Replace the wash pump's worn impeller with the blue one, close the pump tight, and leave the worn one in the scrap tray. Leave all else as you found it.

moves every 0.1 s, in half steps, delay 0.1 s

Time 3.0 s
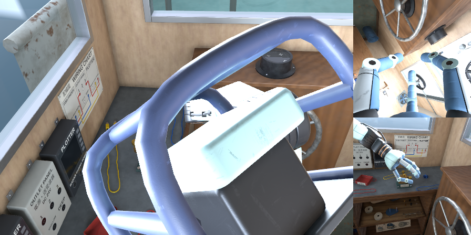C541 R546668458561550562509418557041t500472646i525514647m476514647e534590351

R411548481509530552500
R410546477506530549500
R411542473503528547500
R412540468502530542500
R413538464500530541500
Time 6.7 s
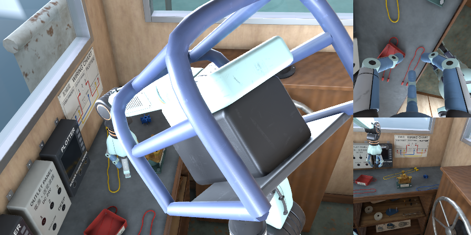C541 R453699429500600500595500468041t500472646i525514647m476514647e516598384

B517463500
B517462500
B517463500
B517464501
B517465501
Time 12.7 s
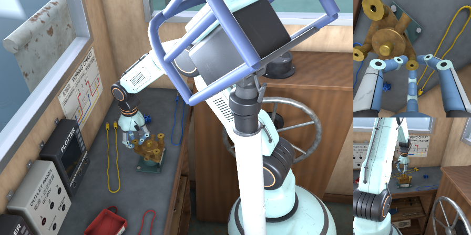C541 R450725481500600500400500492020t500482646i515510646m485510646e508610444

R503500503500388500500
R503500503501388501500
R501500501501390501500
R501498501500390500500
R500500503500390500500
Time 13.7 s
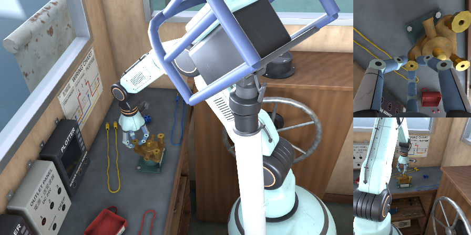C541 R450725481500600500556500417020t500482646i514510645m484509646e508610444

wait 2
R500500500500500500500
hold
Rt500508496i489494494m513494493
Rt500503499i496498498m505498498
R500500500500510500500t500499500i501500500m499500500
R500500500500548500500t500497500i503501500m497502500
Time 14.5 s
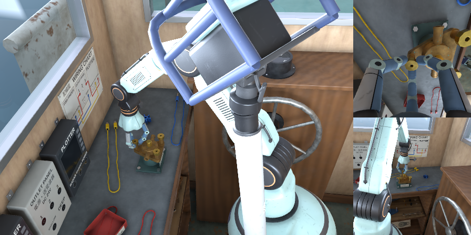C541 R450725481500600500570500429021t500481646i515509646m484510646e508610444

R500500500500588500500t500495500i504502500m496502500
R500500500499608499500
R500500500499610499500t500498500
R500500500499612499500i502502500m498501500
R500500500501612499500t500499500i502501500
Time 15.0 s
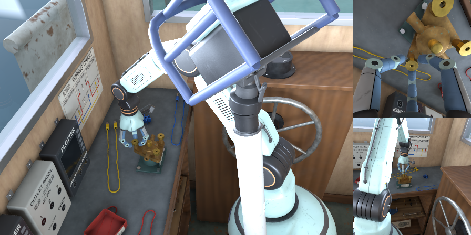C541 R450725481500600500503500400031t500476646i519511646m480512646e508610444

R500500500501610499500
R500500500499610499500i502501501
R500500500499612499500
R500500500499612499500t500499501
R500500500500610500500
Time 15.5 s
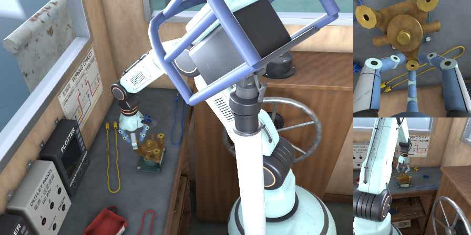C541 R450725481500600500415500447034t500475646i522513646m478513646e508610444

R500500500500610500500
R500500500499612499500
R500500500499610499500
R501500501500610497500
R500500500500612497500
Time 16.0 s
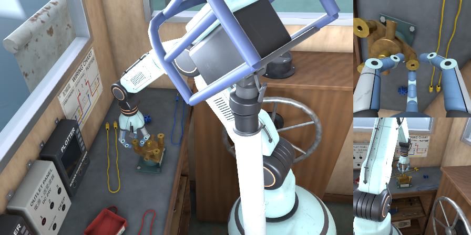C541 R450725481500600500411500547035t500474647i522513647m478513646e508610444

R500500500500612500500
R500500500500610500500
R500500500500610500500
R500500500499612499500
R500500500499612499500
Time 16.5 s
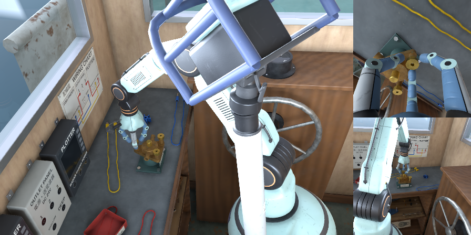C541 R450725481500600500495500600035t500474647i522513647m478513646e508610444

R500500500500612497500
R500500500501612499500
R501500499500610500500t500502499i499499499
R501502499500610500500t500505498i495497498m502497499
R500500500499612499500t500508497i491494496m508495497
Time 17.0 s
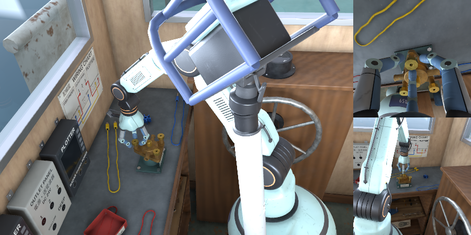C541 R450725481500600500583500555034t500474647i522513647m479513646e508610444

R500500500499612499500t500508497i490494496m510494496
R500500500501604499500t500499501i501501501m499500501
R500500500501564499500t500501500i499501500m500499500
Rt500504499i494499498m505496498
Ri495497498m505497498
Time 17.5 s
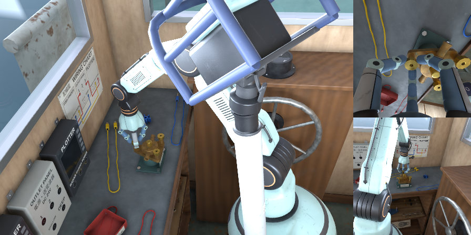C541 R450725481500600500595500469025t500479646i517510645m483510645e508610444

R500500500500490500500t500503499i498498499m502498499
R500500500500452500500t500503499i497498499m503498499
R500500500499412501500m504497499
R500500500500392503500i497497499
R500500500501390501500t500504499i496496498m505497498
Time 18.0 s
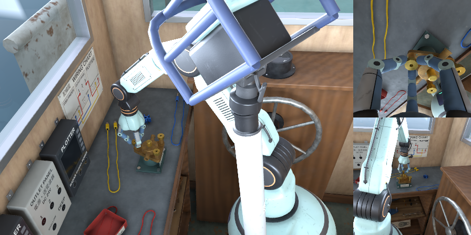C541 R450725481500600500600500501022t500480645i516510645m484509645e508610444

R500500500501390501500t500505498i495496498m507497497
R500500500500388500500t500507498i493496497
R501500499500388500500m507496497
R501500499500390500500
R501500499499390501500t500506497i493495497
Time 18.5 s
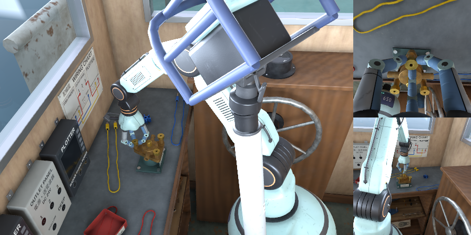C541 R450725481500600500550500587021t500480646i516509645m485509645e508610444

R501500499499390501500m506496497
R503500500501390501500
R503500500501388501500
R503500500500388500500
R503500500500390500500
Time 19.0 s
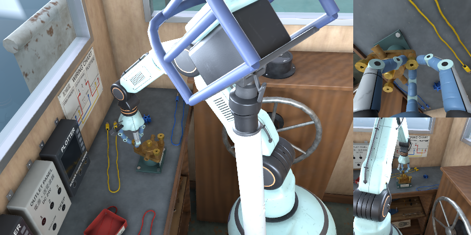C541 R450724481500600500450499587021t500481645i516509645m485510645e508609444

R503500500500388500500
R503500500500390500500
R503500500500388500500
R504500501500390500500
R503500503501390501500
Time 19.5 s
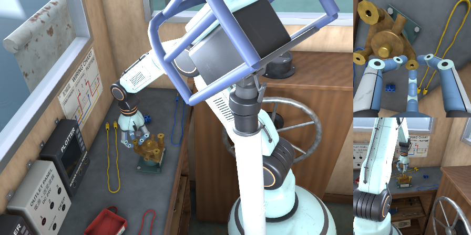C541 R450724481500600500400500501022t500481645i516510645m485510645e508610444

R501500501501388501500t500504499i492494496m506494497
R501500501500390500500
R503500503500388500500t500504498
R503500503501388501500m507495496
R501500501501390501500
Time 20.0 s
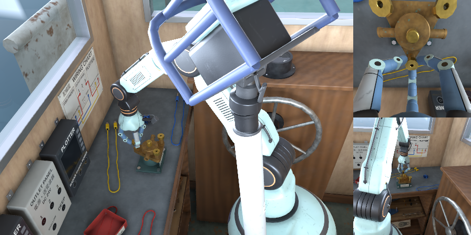C541 R450724480500600500448500414022t500481645i515510645m484510645e508610444

R500500503500390500500
R500500503500388500500i494494496
R500500503500390503500
R500500503500396503500
R499500501501436501500
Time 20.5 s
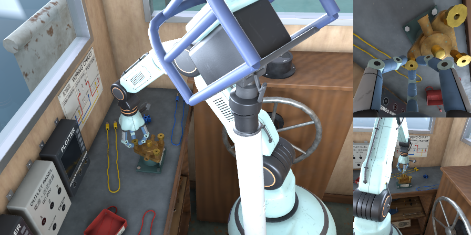C541 R450724481500600500547500412021t500481645i515510645m484509645e508610444

R499500501500476500500
R499500501500496500500
hold
Rt500504499i495496498m506497498
Rt500501499i498499499m502499499
R500500500500502500500t500499500i501500500m499500500
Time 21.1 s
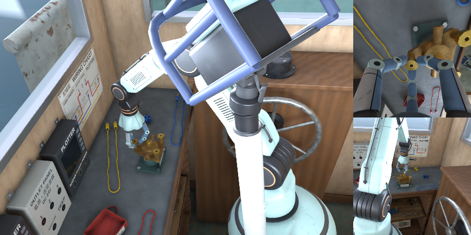C541 R450724481500600500571500429022t500480645i515510645m484510645e508610444

R500500500500504500500t500497500i503501500m497501500
R500500500500510500500t500496500i503501500m497502500
R500500500500546500500t500497500
R500500500500586500500i503502500m498501500
R500500500499608499500t500498501i504502501m497501501
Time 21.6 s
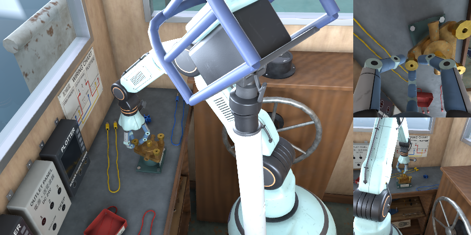C541 R450724481500600500551500414029t500476645i518511645m480512645e508609444

R500500500500610497500t500498501i504502501m497501501
R500500500500610497500t500498501
R500500500500610500500i502501501m498501501
R500500500500610500500
R500500500499610499500t500499500
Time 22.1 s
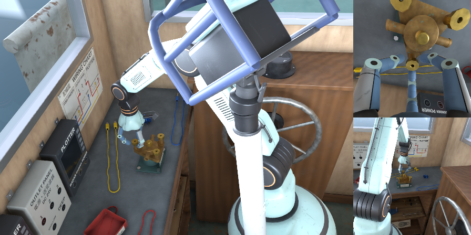C541 R450724481500600500453500412036t500474646i522513646m477513646e508609444

R500500500499610499500
R500500500499612499500
R500500500499612499500
R500500500500612497500
R500500500501610499500
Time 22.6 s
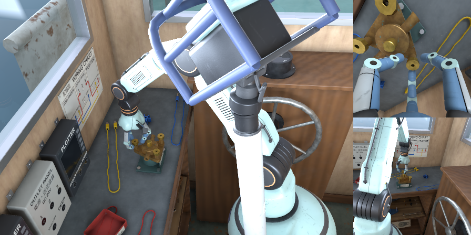C541 R450724481500600500400500497037t500473646i523514646m477513647e508609444

R500500500500610500500
R500500500500610500500
R500500500499612499500
R500500500499610499500
R500500500500612500500
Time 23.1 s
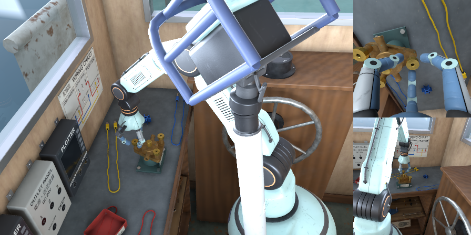C541 R450724481500600500446500584037t500473646i523514646m477513647e508609444

R500500500500610500500
R500500500499612499500
R500500500499612499500
R500500500500612497500
R500500500501612499500
